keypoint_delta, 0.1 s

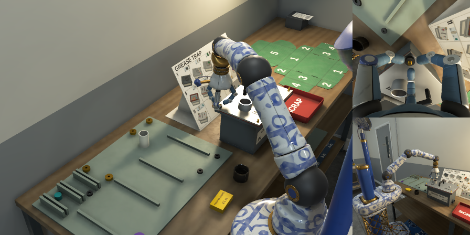R 162 881 1298, 1 100 0, 30 0 95, 28, tips 0 -24 131, 18 10 131, -18 10 131. Base. Camera 1057, 0 59 81, 100 1 0

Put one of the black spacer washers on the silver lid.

R493462494492501474508500525t500488506i514508507m486509507 B500500500
